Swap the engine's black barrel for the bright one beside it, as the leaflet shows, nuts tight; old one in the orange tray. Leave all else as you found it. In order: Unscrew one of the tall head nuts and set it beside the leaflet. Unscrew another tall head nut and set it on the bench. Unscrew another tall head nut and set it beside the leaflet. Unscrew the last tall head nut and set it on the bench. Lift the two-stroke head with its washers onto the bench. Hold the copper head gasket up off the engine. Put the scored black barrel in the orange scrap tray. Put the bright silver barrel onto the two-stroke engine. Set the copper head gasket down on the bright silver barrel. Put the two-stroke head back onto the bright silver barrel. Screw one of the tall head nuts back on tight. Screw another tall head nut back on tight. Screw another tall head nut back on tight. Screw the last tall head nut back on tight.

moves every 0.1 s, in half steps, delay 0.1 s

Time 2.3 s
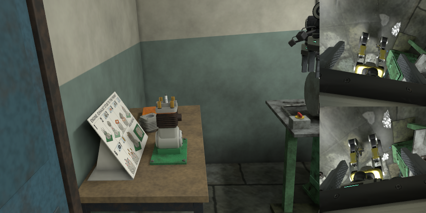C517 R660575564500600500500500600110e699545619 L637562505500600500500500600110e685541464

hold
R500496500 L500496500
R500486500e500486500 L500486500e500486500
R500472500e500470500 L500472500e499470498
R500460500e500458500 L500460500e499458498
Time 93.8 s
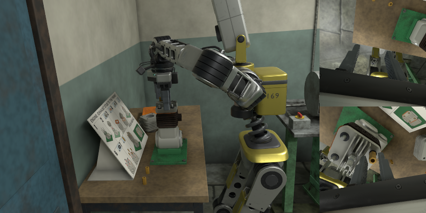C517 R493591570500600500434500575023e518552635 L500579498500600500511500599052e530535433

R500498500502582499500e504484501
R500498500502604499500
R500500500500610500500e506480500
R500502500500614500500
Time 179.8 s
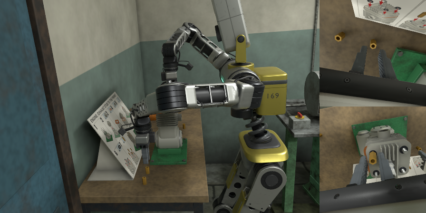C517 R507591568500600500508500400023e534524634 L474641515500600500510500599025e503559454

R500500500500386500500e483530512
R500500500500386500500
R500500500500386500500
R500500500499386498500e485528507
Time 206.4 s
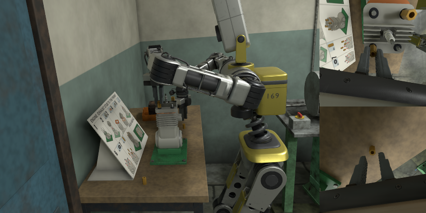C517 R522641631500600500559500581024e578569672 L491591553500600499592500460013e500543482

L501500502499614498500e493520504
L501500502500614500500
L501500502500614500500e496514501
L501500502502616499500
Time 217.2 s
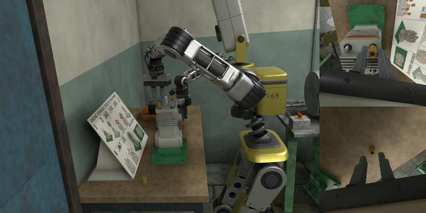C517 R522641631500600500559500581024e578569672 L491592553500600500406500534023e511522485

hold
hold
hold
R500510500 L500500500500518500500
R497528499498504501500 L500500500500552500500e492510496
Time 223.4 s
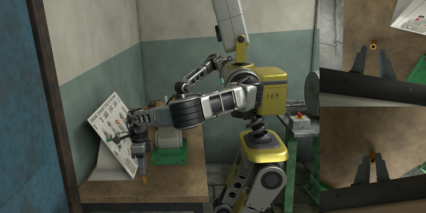C517 R521650631500600499561500580013e576570672 L472641495500600499511501599025e512566439

R496450495500492500500
R489428479500480500500
R481418458500468500500
R474416443502462499500e442466492
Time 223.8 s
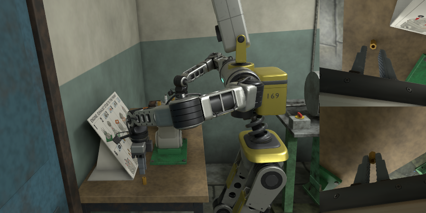C517 R520638628500600499552501586013e576569672 L472641495500600499511501599025e512566439

R470418436500462500500
R467418433500462500500
R469420432499462498500
R469420432500462500500
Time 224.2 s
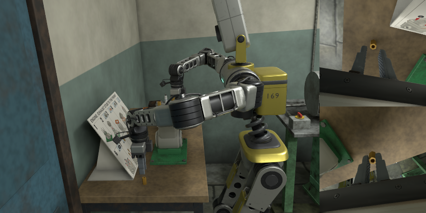C517 R514621614500600500526500597013e562561669 L472641495500600499511501599025e512565439

R469420432500462500500
R469420432500462500500e435446459
R469420432498462501500e440446453
R469420432498460501500e445450449
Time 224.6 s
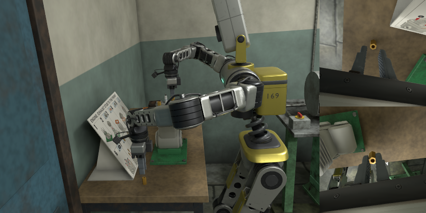C517 R507603600500600500498500600013e547551662 L472641495500600499511501599025e512566439

R469420432500460500500e445454445
R466422431500458500500e448456439
R466424429500458500500
R467426427500462500500
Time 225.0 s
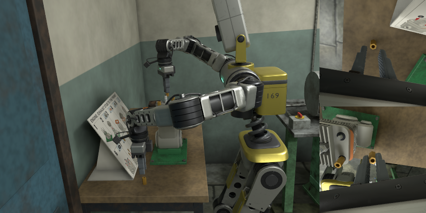C517 R500586585500600500468500595013e535541650 L472641495500600499511501599025e512565439

R467438427500466500500
R471486440498462501500
R480534458498458501500
R489552480498470501500e482520491
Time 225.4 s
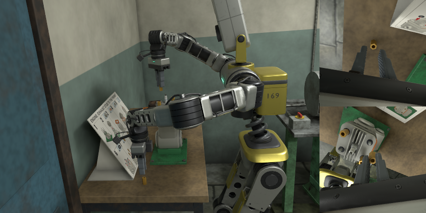C517 R494579571501600500442501582013e526535636 L472641495500600500511500599025e512565439

R498544494501486502500
R502526499501496502500
R500510500500498500500
hold
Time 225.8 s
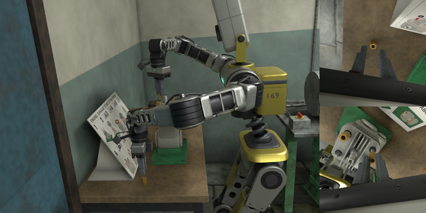C517 R493586570500600500434500575013e523539635 L472641495500600499511500599025e512565439

hold
hold
R503504501
R503508501
R502510499
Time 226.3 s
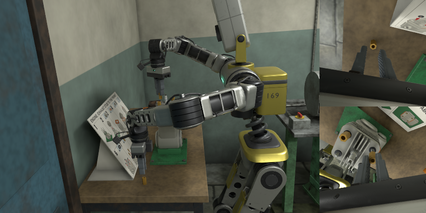C517 R493586570500600500434500575013e523539635 L472641495500600499511500599025e512565439

R500510500
R500512500
R500512500
R500510500
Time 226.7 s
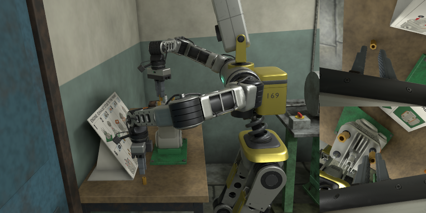C517 R493589570500600500434500575013e523540635 L472641495500600499511500599025e512565439

R500510500
hold
hold
hold
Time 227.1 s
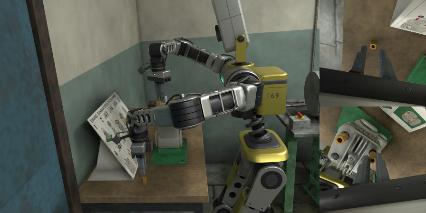C517 R493591570500600500434500575013e522541635 L472641495500600499511500599025e512565439

R500500500500540500500
R500500500500582500500e508482499
R500500500500606500500
R500500500500612500500
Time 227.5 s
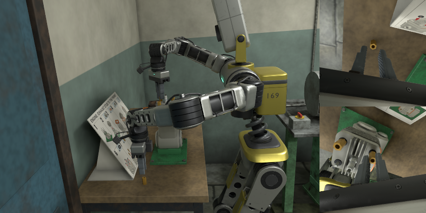C517 R493591570500600500458500591013e523539635 L472641495500600499511500599025e512565439

R500500500500614500500e511476496
R500500500500614500500
R500500500500614500500e513474494
R501500502500614500500
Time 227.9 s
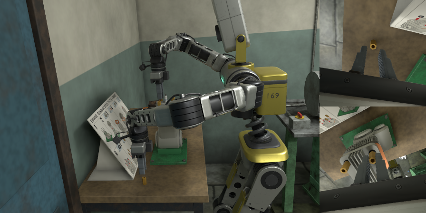C517 R493591570500600500538500592013e525535634 L472641495500600499511500599025e512565439

R501500502500614500500e514472491
R501500502499614498500
R501502502500614500500
R501502502500614500500e516470486
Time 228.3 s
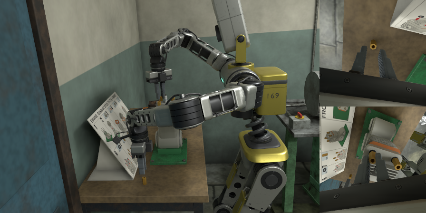C517 R493591570500600499594500534013e528529633 L472641495500600500511500599025e512565439

R501502502500614500500
R501502502502614499500
R501502502501614497500e516468480
R503502501499614498500
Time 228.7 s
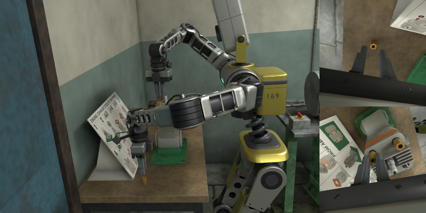C517 R493591570500600499588500453013e531523630 L472641495500600500511500599025e512566439

R503502501502616499500
R503502501502614499500
R503502501499614498500
R503502501499614498500e513480481
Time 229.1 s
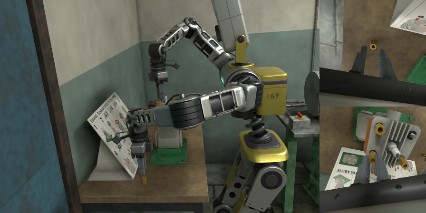C517 R493591570500600499524500403013e535517625 L472641495500600500511500599025e512565439

R503502501501614497500e503492491
R503502501501614497500e497500499
R503502501501614497500e499500498
R503502501499612498500e501500497
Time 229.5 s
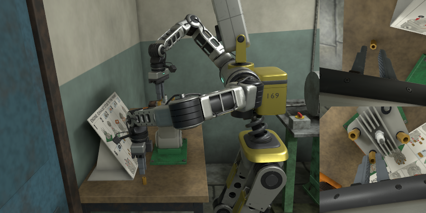C517 R493591570500600499444499417013e537514623 L472641495500600500511500599025e512565439

R503502501499598498500e498502501
R503502501501576497510e496504501
R502502499501544497500
R500500500500516500500
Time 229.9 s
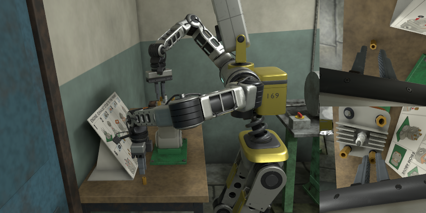C517 R493591570500600500404500474023e537514623 L472641495500600500511500599025e512565439

hold
R500500500500492500500
R499500498500458500500
R499500498500420500500
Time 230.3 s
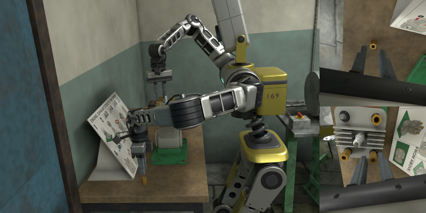C517 R493591570500600500402500479023e537514623 L472641495500600499511500599025e512566439

R500500500500398500500
R500500500500390500500
R500500500500386500500
R498500501498386501500
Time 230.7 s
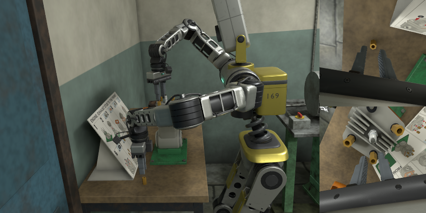C517 R493591570500600500437500422023e533520628 L472641495500600499511500599025e512566439

R498500501498386501500e485528518
R500500500500386500500
R502500499500386500500
R500500500500386500500
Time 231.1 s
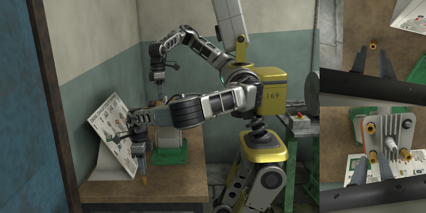C517 R493591570500600500516500401023e529526631 L472641495500600500511500599025e512565439

R500502500500386500500e489524510
R500502500500386500500
R500500500500386500500
R500500500498386501500e490524508
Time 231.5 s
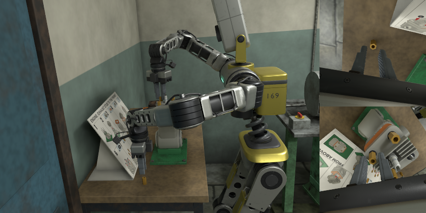C517 R493591570500600500589500454023e526534634 L472641495500600500511500599025e512565439

R500500500498386501500
R500500500500384500500
R500500500500384500500
R500500500500386500500e492518503
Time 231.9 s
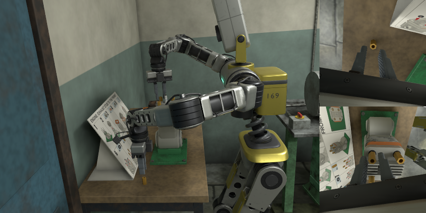C517 R493591570500600500597500526023e524538635 L472641495500600499511500599025e512565439

R500500500500386500500
R500500500500386500500
R500502500500386500500
R500500500500386500500e494516502
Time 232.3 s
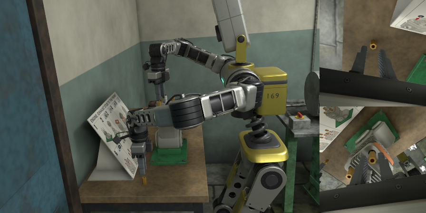C517 R493591570500600500545500589023e522543636 L472641495500600500511500599025e512565439

R500500500500386500500
R500500500500388500500
R500500500498402501500
R500500500500424500500
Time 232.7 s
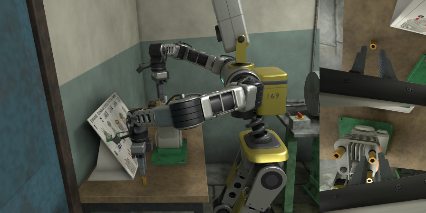C517 R493591570500600500465500594023e520547636 L472641495500600500511500599025e512566439

R500500500500456500500e500500500
hold
hold
hold
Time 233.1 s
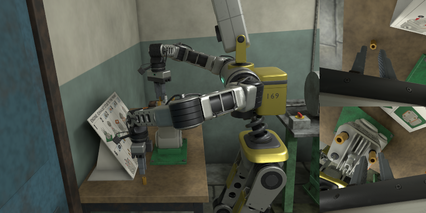C517 R493591570500600500434501575023e520548636 L472641495500600500511500599025e512566439

R500500500500500500483
hold
hold
hold
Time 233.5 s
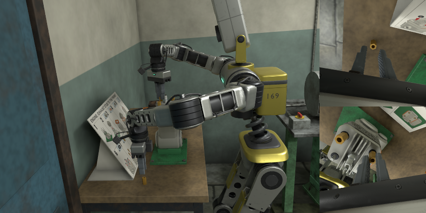C517 R493591570500600500434501575013e520548636 L472641495500600499511500599025e512566439

R500500500500508500500
R500500500500542500500
R500500500500578500500
R500500500500602500500
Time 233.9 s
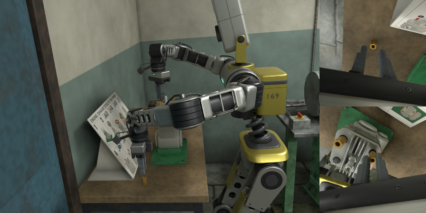C517 R493591570500600499450501587013e520548636 L472641495500600499511500599025e512566439

R500500500500610500500e508478499
R500500500500614500500
R500500500502614499500
R500500500502614499500
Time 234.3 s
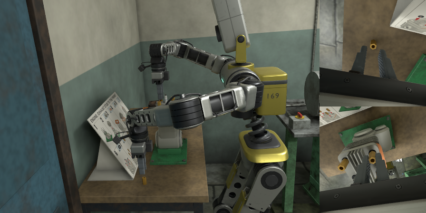C517 R493591570500600499528501596013e522544636 L472641495500600500511500599025e512565439

R500500500500614500500e510476499
R501500502500616500500
R501500502500616500500
R501500502500614500500e511476496
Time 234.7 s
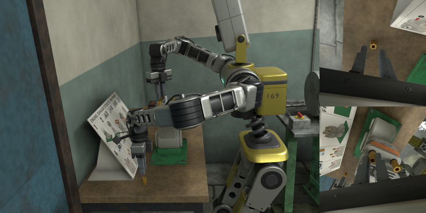C517 R493591569500600500590500543013e523539635 L472641495500600500511500599025e512565439

R501500502500614500500
R501500502500614500500
R501500502499614498500e513472494
R501500502499614498500
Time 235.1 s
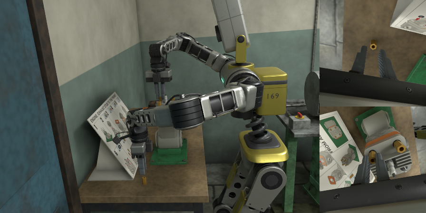C517 R493591569500600499593500462013e525535634 L472641495500600500511500599025e512566439

R503502501502614499500
R503502501502614499500
R503502501501614497500e514470487
R503502501501614497500
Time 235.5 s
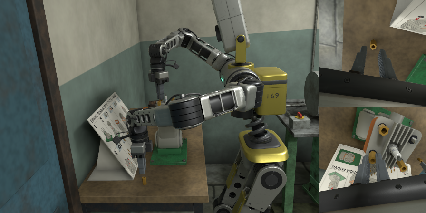C517 R493591570499600499534499406013e528529633 L472641495500600499511500599025e512565439

R503502501501614497500
R503502501501614497500
R503502501501614497500e518468479
R503502501502616499500
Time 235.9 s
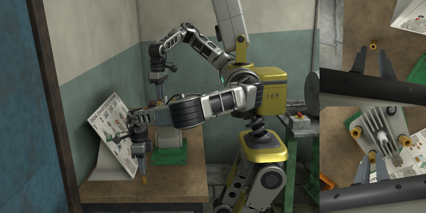C517 R493591570500600499453499412013e531523630 L472641495500600499511500599025e512565439

R502502499502612499500
R502502499501596497500
R502502499499576498510
R502502499500544500500
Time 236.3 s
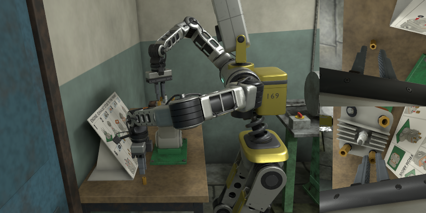C517 R493591570500600499404500474013e536516624 L472641495500600499511500599025e512566439

R502500499500516500500
hold
R498498501500492500500
R500500500500458500500
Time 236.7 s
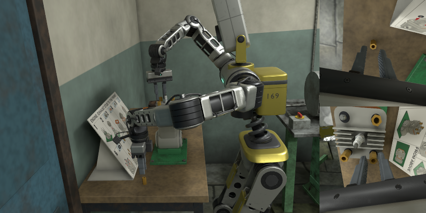C517 R493591570500600499402500480023e536515624 L472641495500600499511500599025e512566439

R500500500500422500500
R500500500500398500500
R500500500500390500500e481528519
R500500500500386500500
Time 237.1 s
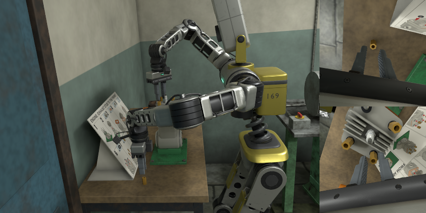C517 R493591570500600500429500429023e533519627 L472641495500600499511500599025e512566439

R500500500500386500500
R498500501500386500500
R500500500500386500500e487526513
R500500500498386501500
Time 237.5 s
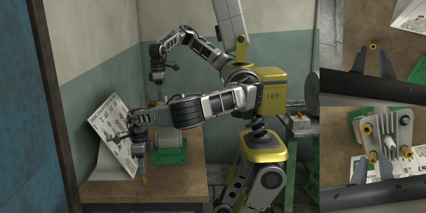C517 R493591570500600500505500400023e529526631 L472641495500600499511501599025e512565439

R500500500498386501500
R500502500500386500500e486524509
R500500500500384500500
R500500500500384500500
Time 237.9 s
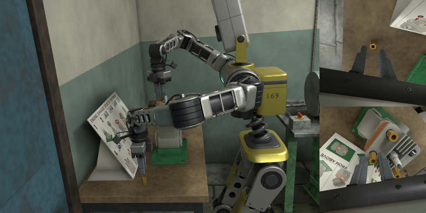C517 R493591570500600500577500437023e527531633 L472640495500600500511500599025e512565439

R500500500500386500500
R500500500500386500500e491520505 L500500500
R500500500500386500500
R500500500498386501500
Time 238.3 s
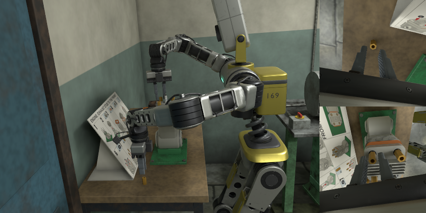C517 R493591570500600500599500516023e524537635 L472641495500600499511500599025e512565439

R500500500498386501500
R500500500500386500500e494516502
R500500500500386500500
R499500498500386500500
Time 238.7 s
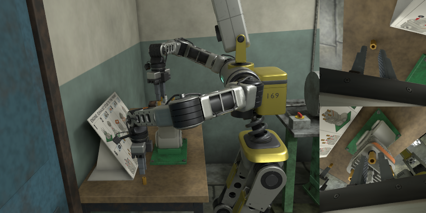C517 R493591570500600500555500584023e522542636 L472641495500600499511501599025e512565439

R500500500500386500500
R500500500500386500500e494516500
R500500500501388502500
R500500500500402500500
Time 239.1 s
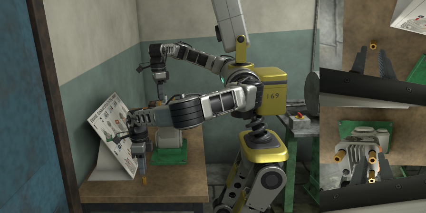C517 R493591570500600500475500597023e521546636 L472641495500600500511500599025e512565439

R502500499500424500500
R500500500500456500500
R500500500
R500500500500498500500
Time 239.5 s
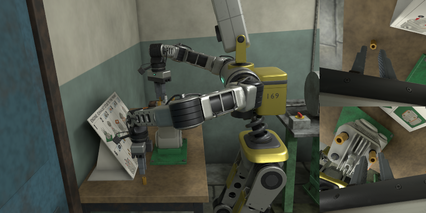C517 R493591570500600500434500575023e520549636 L472641495500600499511500599025e512566439

hold
R500500500500500500483
hold
hold
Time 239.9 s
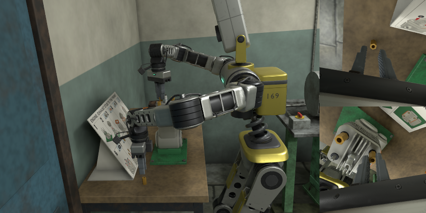C517 R493591570500600500434500575013e520549636 L472641495500600499511500599025e512566439

hold
R500500500500508500500
R500500500500542500500
R500500500500578500500e507482502
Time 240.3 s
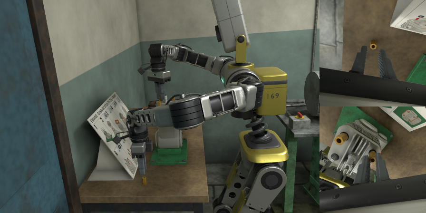C517 R493591570500600500438500578013e520549636 L472641495500600499511500599025e512566439

R500500500500602500500
R500500500500610500500
R500500500500614500500e508480499
R500500500500614500500
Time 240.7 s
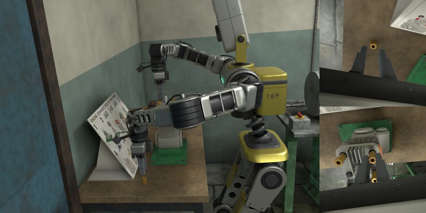C517 R493591570500600500507500600013e521545636 L472641495500600499511500599025e512565439

R500500500500614500500
R500500500500614500500e510476499
R501500502500614500500
R501500502500616500500
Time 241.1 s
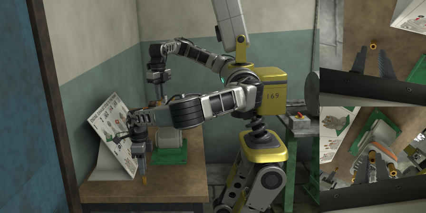C517 R493591570500600500579500561013e523541635 L472641495500600500511500599025e512566439

R501500502499616498500
R501500502499614498500e511474494
R501500502500614500500
R501500502502614499500
